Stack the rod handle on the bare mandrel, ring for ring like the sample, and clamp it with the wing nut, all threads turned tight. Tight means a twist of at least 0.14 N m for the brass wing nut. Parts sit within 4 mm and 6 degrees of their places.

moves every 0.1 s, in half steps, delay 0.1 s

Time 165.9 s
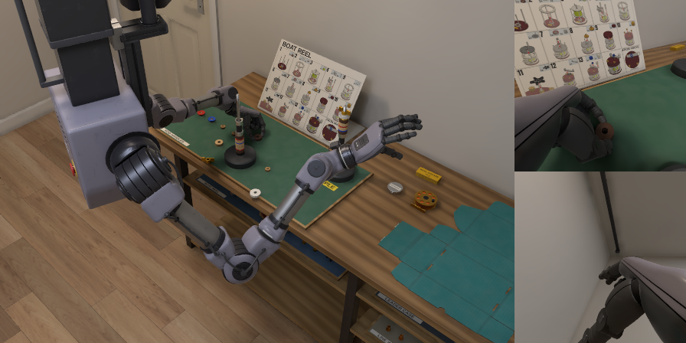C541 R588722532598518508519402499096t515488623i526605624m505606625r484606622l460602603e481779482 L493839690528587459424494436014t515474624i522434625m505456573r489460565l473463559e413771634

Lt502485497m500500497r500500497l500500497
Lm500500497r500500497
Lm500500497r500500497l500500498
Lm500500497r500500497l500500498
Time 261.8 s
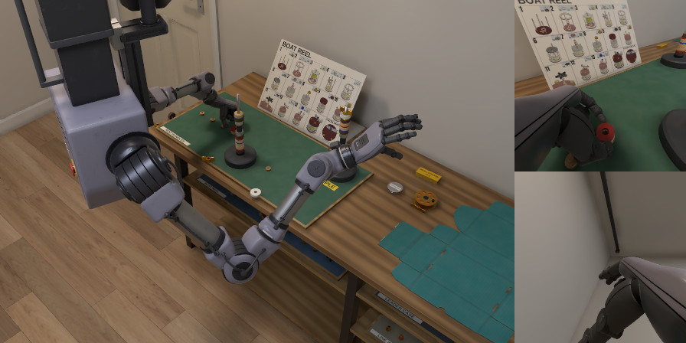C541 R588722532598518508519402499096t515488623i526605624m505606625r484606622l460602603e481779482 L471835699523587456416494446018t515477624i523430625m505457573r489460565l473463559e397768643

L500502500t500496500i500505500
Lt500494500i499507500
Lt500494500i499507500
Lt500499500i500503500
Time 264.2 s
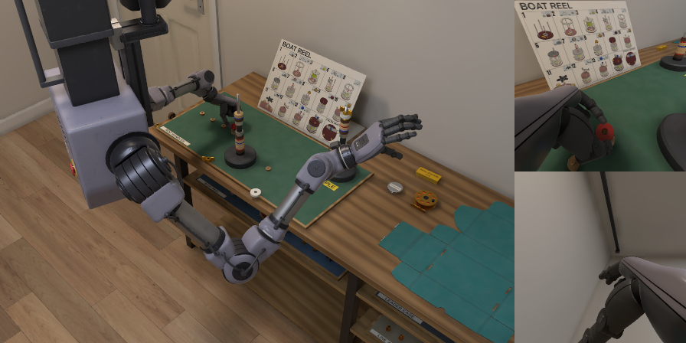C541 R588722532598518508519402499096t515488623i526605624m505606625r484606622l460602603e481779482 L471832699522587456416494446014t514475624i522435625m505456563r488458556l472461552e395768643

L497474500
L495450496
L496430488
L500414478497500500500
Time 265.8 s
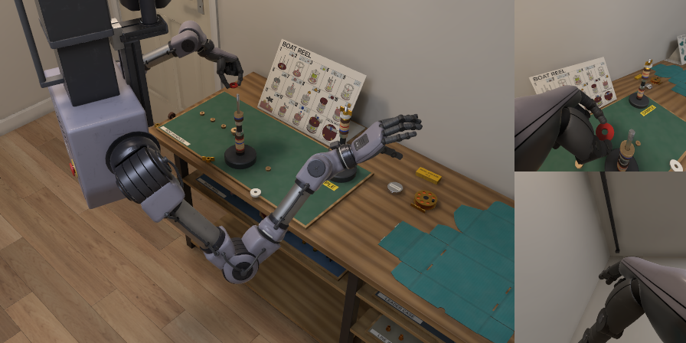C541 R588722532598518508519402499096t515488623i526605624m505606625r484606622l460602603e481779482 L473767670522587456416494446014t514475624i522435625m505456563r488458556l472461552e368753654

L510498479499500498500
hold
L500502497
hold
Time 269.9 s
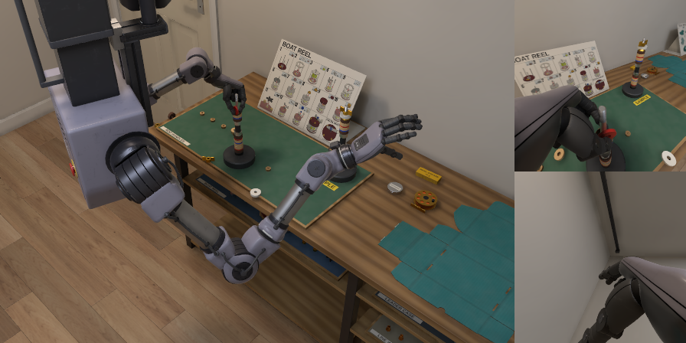C541 R588722532598518508519402499096t515488623i526605624m505606625r484606622l460602603e481779482 L477788660519587454416490447005t515472625i521448623m505456566r488458558l472461553e376772639

L501500502t500490498
L501498502m500500499
Lt500492498
L504494502
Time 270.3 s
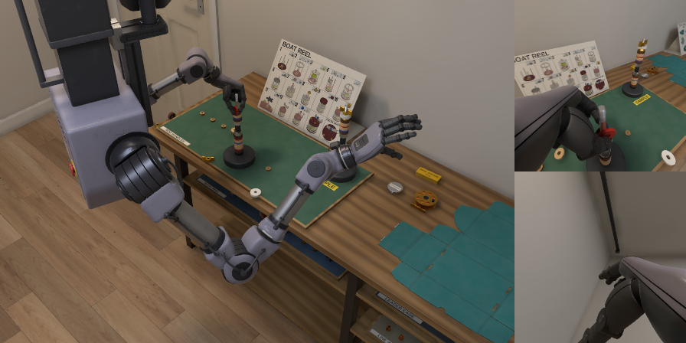C541 R588722532598519508519402500096t515488623i526605624m505606625r484606622l460602603e481779482 L477788660519587454416490446005t515471625i521447623m505455563r488457556l472460551e375772639

L504490502t501493498
L502486503m500500501
L502484503t501492498i500500501
L502482503r500500501l500500501
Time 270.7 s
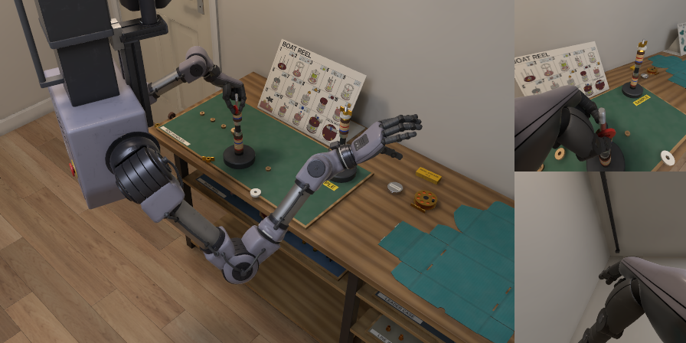C541 R588722532598518508519402500096t515488623i526605624m505606625r484606622l460602603e481779482 L477786660519587454416490446005t515471624i521446623m505455563r488457556l472460551e375772640

L504480502i500501500
L504480502i500500499
L504482502
L502484503
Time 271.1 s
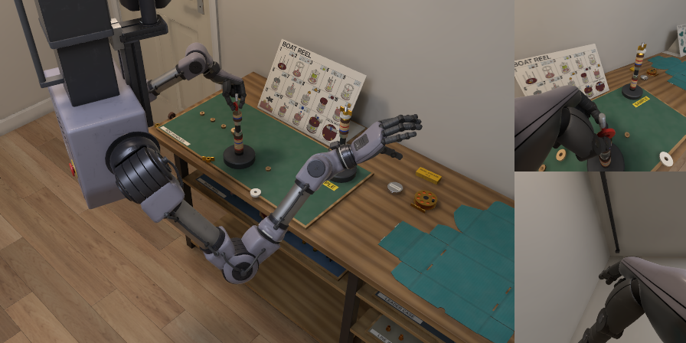C541 R588722532598518508519402500096t515488623i526605624m505606625r484606622l460602603e481779482 L477783659519587454416490446005t514471624i521446623m505455564r488457557l472460552e376770641

L502488503r500501500
hold
hold
hold
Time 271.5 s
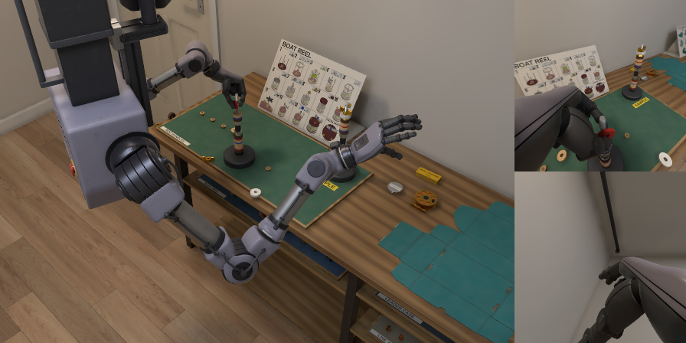C541 R588722532598518508519402500096t515488623i526605624m505606625r484606622l460602603e481779482 L477781660519587454416490446005t514471624i521446623m505455564r488458557l472460552e376770642

hold
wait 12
L504494502
L502490503
L502486503
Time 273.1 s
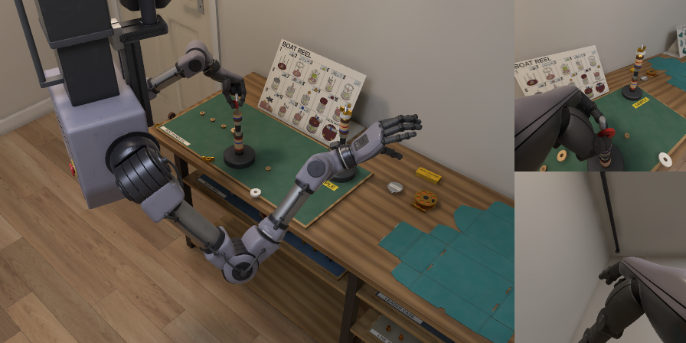C541 R588722532598518508519402500096t515488623i526605624m505606625r484606622l460602603e481779482 L477781659519587454416490446005t514470624i521446623m505455564r488458557l472460552e376770642

L502484503
L501482502
L501480502
L502480503i500501500
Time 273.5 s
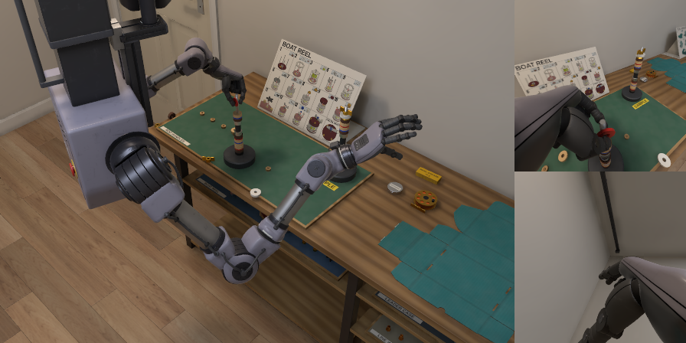C541 R588722532598518508519402500096t515488623i526605624m505606625r484606622l460602603e481779482 L477778660519587454416490446004t514470624i521445623m505455564r488458557l472460552e376768643

L502478503t501494499
L501478502
L501480502
L501482502t502492498i500503499
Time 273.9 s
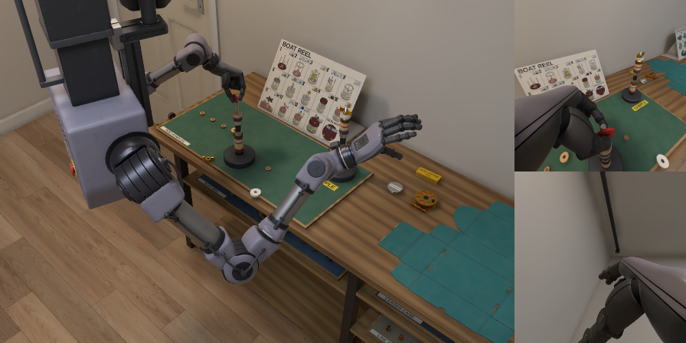C541 R588722532598518508519402499096t515488623i526605624m505606625r484606622l460602603e481779482 L477775660519587454416490446004t514470624i521445624m505455564r488458557l472460552e376766645

L501484502
L501486502t501493498
L501488502
L501488502
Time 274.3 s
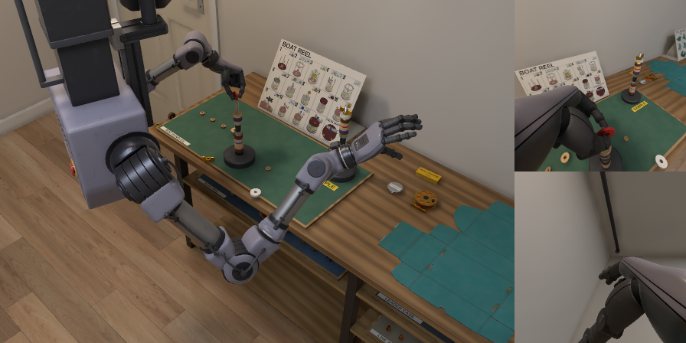C541 R588722532598518508519402500096t515488623i526605624m505606625r484606622l460602603e481779482 L476772660519587454416490446003t515469624i521445624m505455564r488458557l472460552e376765646

hold
L501494504
hold
hold
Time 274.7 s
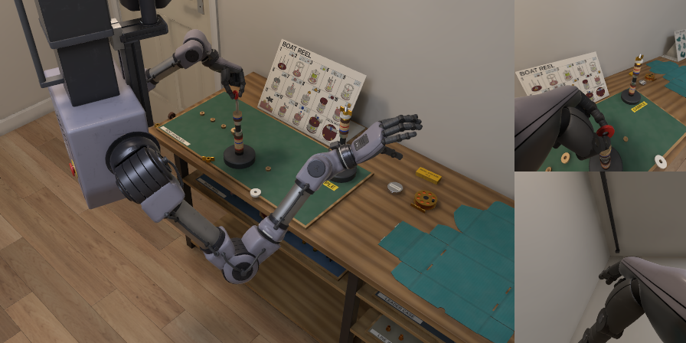C541 R588722532598518508519402500096t515488623i526605624m505606625r484606622l460602603e481779482 L476771660519587454416490446003t514469624i521445624m505455564r488458557l472460552e376764647

Li500504499
hold
hold
hold
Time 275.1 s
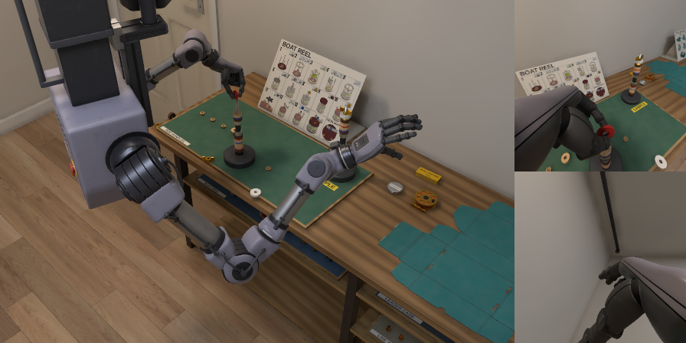C541 R588722532598518508519402500096t515488623i526605624m505606625r484606622l460602603e481779482 L476771660519587454416490446004t514469624i521445624m505455564r488458557l472460552e376764647

hold
hold
L501496502
L501494502
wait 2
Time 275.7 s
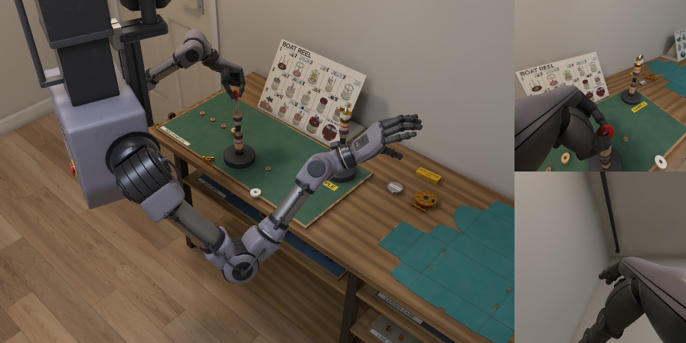C541 R588722532598518508519402500096t515488623i526605624m505606625r484606622l460602603e481779482 L476771660519587454416490446003t514469624i521445624m505455564r488458557l472460552e376764647

L501496502t501493499
L501496502
L501496502i500504499
L501496502i500505498
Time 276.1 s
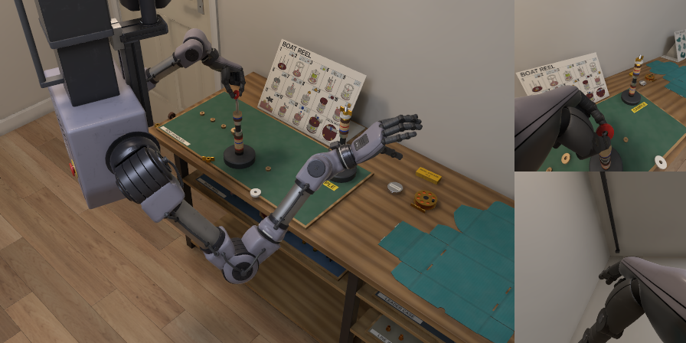C541 R588722532598518508519402500096t515488623i526605624m505606625r484606622l460602603e481779482 L476770660519587454416490446003t514469624i521445624m505455564r488458557l472460552e376764647

Lt501493498
L500498503t501493498i500505498
hold
Lt500496499i500503499
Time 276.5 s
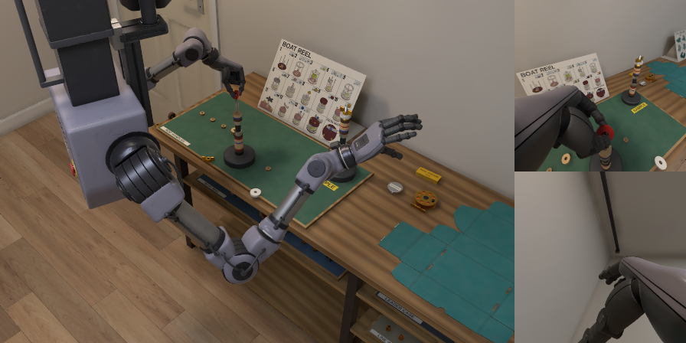C541 R588722532598518508519402499096t515488623i526605624m505606625r484606622l460602603e481779482 L477770660519587454416490446000t515466624i521447623m505455564r488458557l472460552e376764648

L500500500t500496499i500503499m500500501l500501500
Lt500492498i499507498
Li499506498m500500499r500499499l500500499
L498498501t501494499i500504499
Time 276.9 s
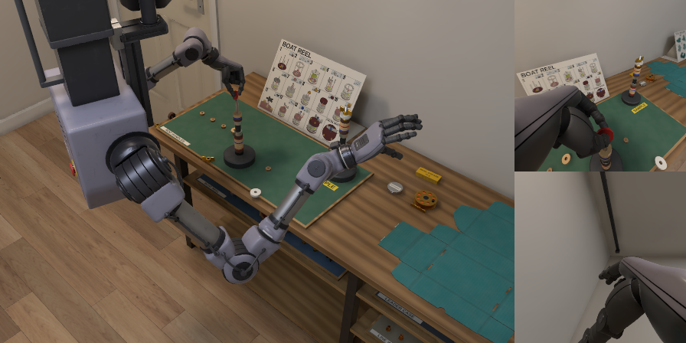C541 R588722532598518508519402499096t515488623i526605624m505606625r484606622l460602603e481779482 L477770660519587454416490446000t515466624i521448623m505455565r488458557l472461552e376764648

Lt501493498i500505498
L500498500t501492498i500506497
L500498500i499507497
L500496500i500505498
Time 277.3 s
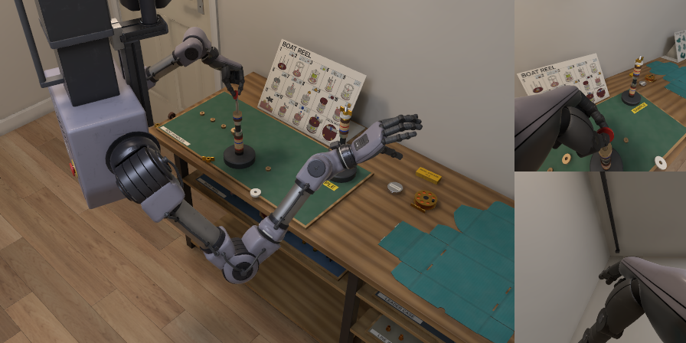C541 R588722532598518508519402499096t515488623i526605624m505606625r484606622l460602603e481779482 L476769660519587454416490446000t514464624i521449623m505455563r488457556l472460551e376763648

hold
L500496500t501494498
L499496498t500498500i500502500
L499496498t501499500i500501500m500500502r500501501l500500501
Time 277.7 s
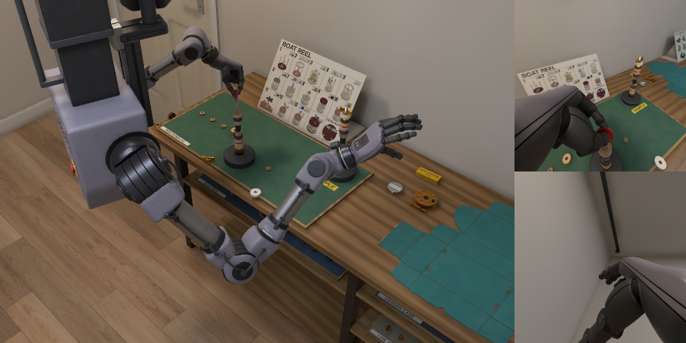C541 R588722532598518508519402499096t515488623i526605624m505606625r484606622l460602603e481779482 L476769660519587454416490446000t514464624i521450623m505455563r488457556l472460551e376763648

L500496500t501498500i500502499r500501502l500501502
L500496500i500503499m500500503r500501502
L498494501
L497494500r500500501l500500501
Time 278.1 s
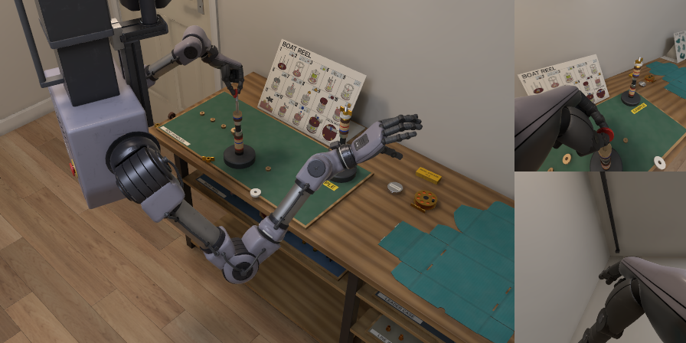C541 R588722532598518508519402499096t515488623i526605624m505606625r484606622l460602603e481779482 L476768660519587454416490446000t514464624i521449624m505455565r488458558l472461553e375762649

L497494500t501496499
L500494500
L500494500
L502492499
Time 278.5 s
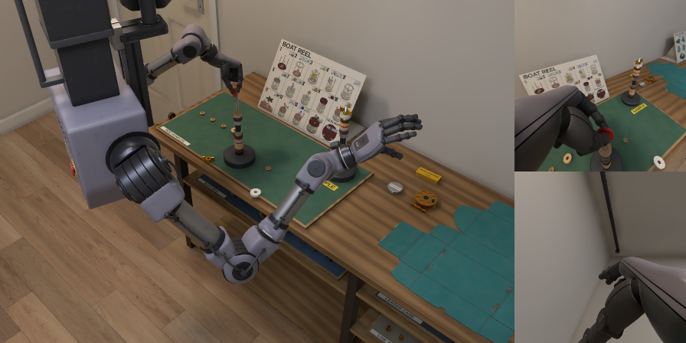C541 R588722532598518508519402499096t515488623i526605624m505606625r484606622l460602603e481779482 L476767660519587454416490446000t514464624i521449624m505455566r488458559l473461554e375761649

L500492500
L500492500
L500492500
L500492500
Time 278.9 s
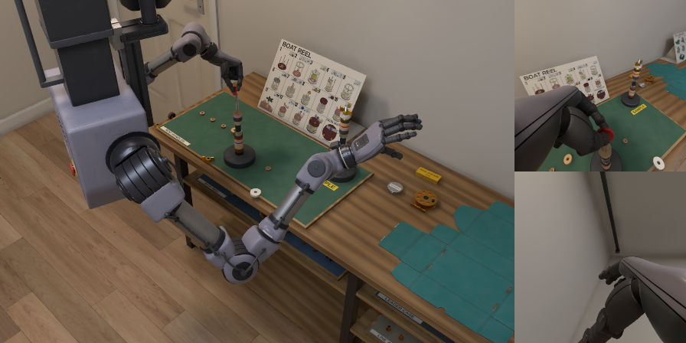C541 R588722532598518508519402499096t515488623i526605624m505606625r484606622l460602603e481779482 L476765660519587454416490446000t514464624i521449624m505455566r488458559l473461554e375760650

L500492500
L500494500
hold
hold
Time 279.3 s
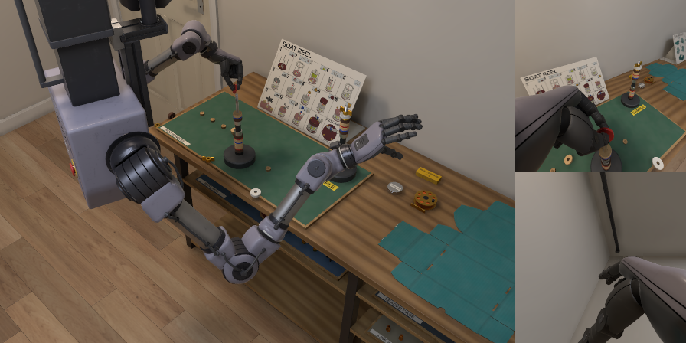C541 R588722532598518508519402499096t515488623i526605624m505606625r484606622l460602603e481779482 L476763660519587454416490446000t514464624i521449624m505455566r488458559l473461554e376760651

L497498509
L490494521
L478494542
L470500555
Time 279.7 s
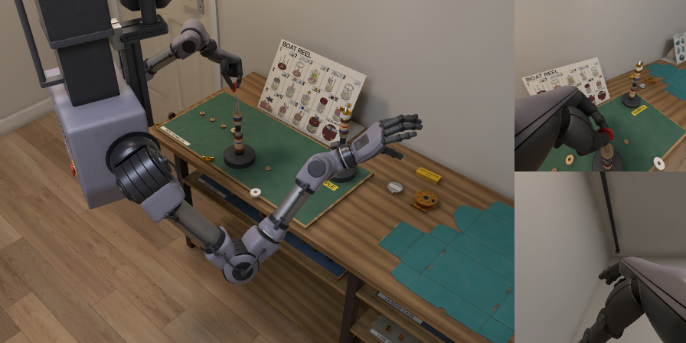C541 R588722532598518508519402500096t515488623i526605624m505606625r484606622l460602603e481779482 L475763662519587454416490446000t514464624i521449624m505455566r488458559l473461554e374757652

L466518560
L467542554500500503500t501496499i500504498
L466572546t501494499i500506498m500500499l500500499
L468590532500500503500t501493498m500500498r500500499
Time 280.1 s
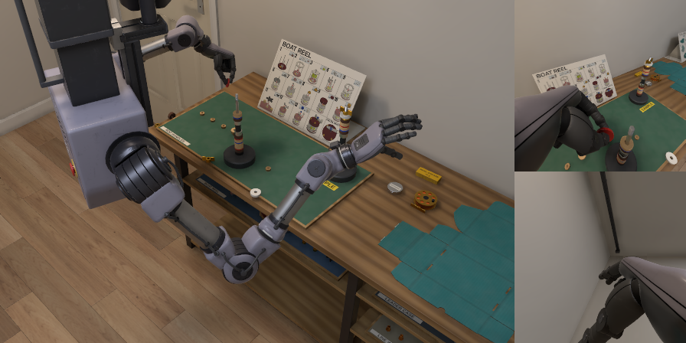C541 R588722532598518508519402499096t515488623i526605624m505606625r484606622l460602603e481779482 L468767674518587454416489447000t514464624i521450624m505455566r488458559l473461554e363745657

L470604521t501492498i499507497m500500497r500499498l500499498
L476606512500500500500t501491497i499508496
L477608506t502491497i499509496r500499498
L480608502l500500499
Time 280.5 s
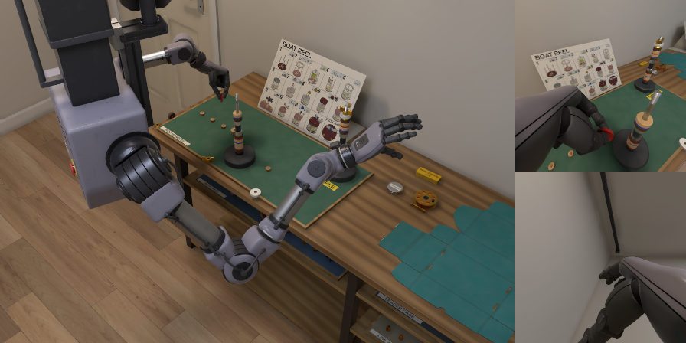C541 R588722532598518508519402499096t515488623i526605624m505606625r484606622l460602603e481779482 L463785679517587453416488447000t513463624i521450624m505455564r488457557l472460552e358749654

L482608498500500497500
L483608497
L486602498
L489594498502498499500
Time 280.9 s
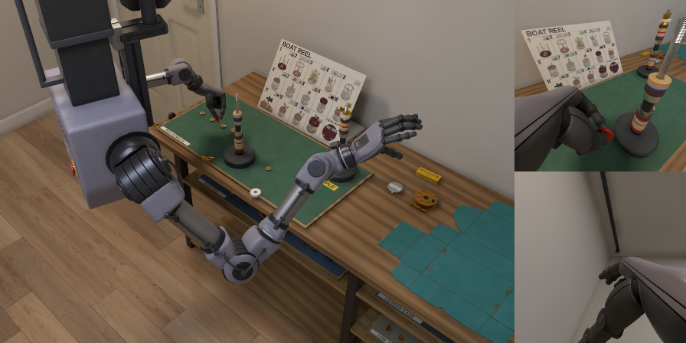C541 R588722532598518508519402499096t515488623i526605624m505606625r484606622l460602603e481779482 L458811679518586453416489447000t513463624i521451624m505455563r488457556l472460551e359761645

L493580497
L496564498
L500540500503500500500
L501524502t503493498i499507497m500499499
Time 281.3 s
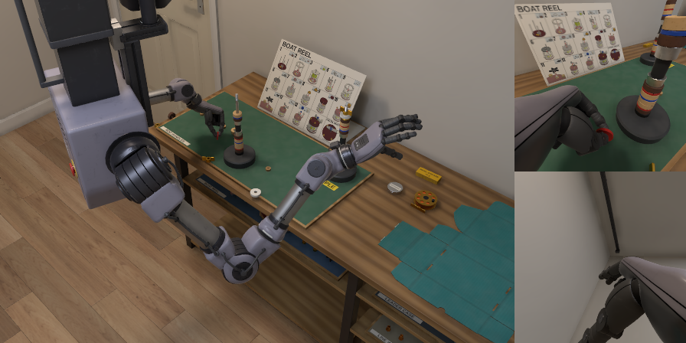C541 R588722532598518508519402499096t515488623i526605624m505606625r484606622l460602603e481779482 L456827678519586453416489447000t513463624i521451624m505455563r488457556l472460551e363770638

L498512501t503496499i500504498
Lt503497499i500502499m500500501r500501501l500500501
Lm500501503r500501502l500501502
Lt502496499r500501502
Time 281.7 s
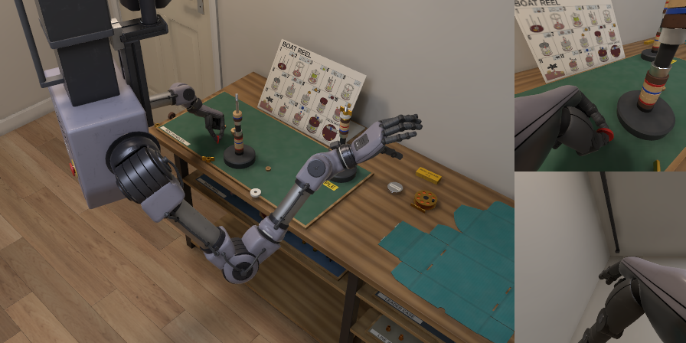C541 R588722532598518508519402499096t515488623i526605624m505606625r484606622l460602603e481779482 L456832678519587454416490446000t514464624i521450624m505455563r488457556l472460551e365772637

Lm500501502r500501502
hold
L500504500
L500510500
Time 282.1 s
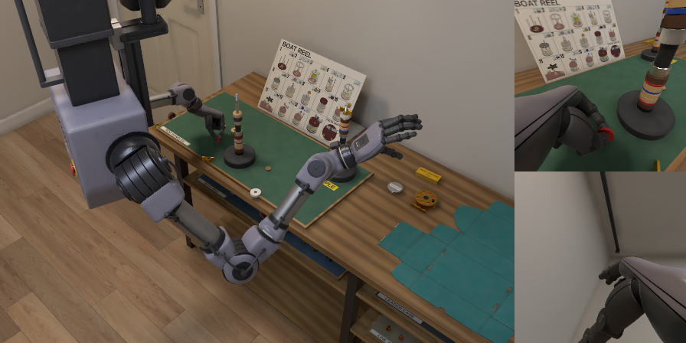C541 R588722532598518508519402499096t515488623i526605624m505606625r484606622l460602603e481779482 L456832678519587454416490446000t514464624i521450624m505456566r488458559l473461553e365772637

L502516499
L502516499
L500514500
L501512502
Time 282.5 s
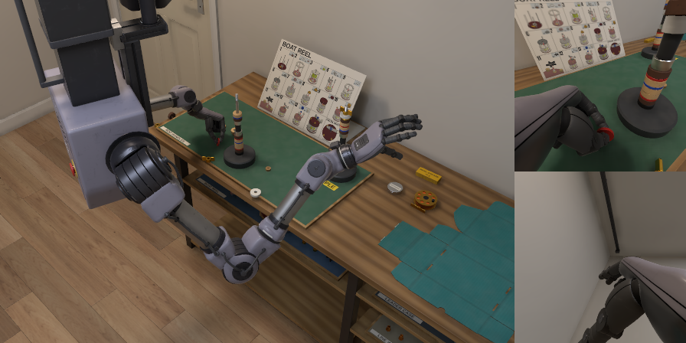C541 R588722532598518508519402500096t515488623i526605624m505606625r484606622l460602603e481779482 L456835678519587454416490446000t514464624i521450624m505456566r488459559l473461553e366773636

L500510500
L500506500
hold
hold
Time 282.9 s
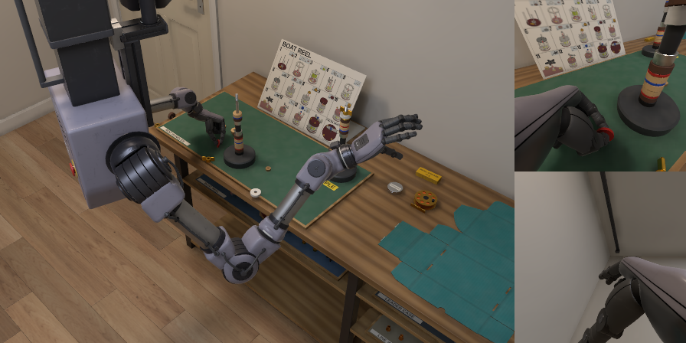C541 R588722532598518508519402499096t515488623i526605624m505606625r484606622l460602603e481779482 L456837678519587454416490446000t514464624i521450624m505456566r488459559l473461553e367774635

L500502500t501498500i500502500
Lt500501500i500501500
L500500500i500500499
Li500499500
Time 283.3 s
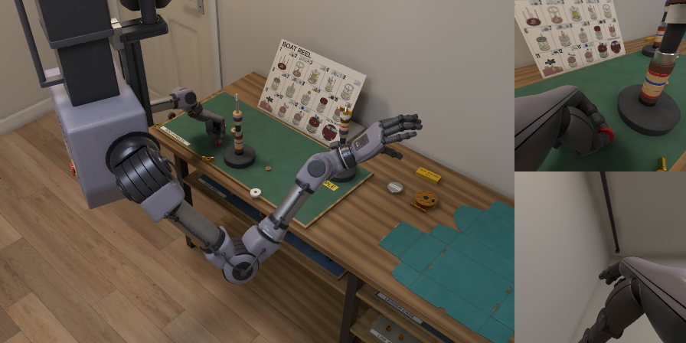C541 R588722532598518508519402499096t515488623i526605624m505606625r484606622l460602603e481779482 L456837678519587454416490446000t514465624i521450624m505456566r488459559l473461553e367774635

Lt500501500i500498500
Li500498500
Lt500505500i500495500
Lt501508500i501489501m500500504r500501503l500501503
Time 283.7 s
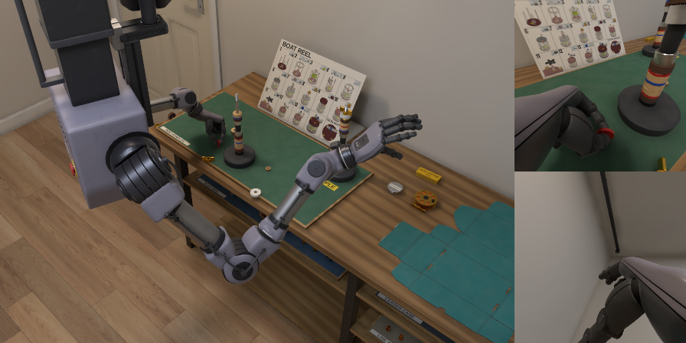C541 R588722532598518508519402499096t515488623i526605624m505606625r484606622l460602603e481779482 L456837678519587454416490446000t514466624i521448624m505456566r488459559l473461553e367774635

Lt501511500i501486501m500500506r500501505l500501504
Lt501511500i502485501m500500506r500501505l500501505
Lt500511500i501487501m500500504r500500504
Lt500509500i501489500l500500502
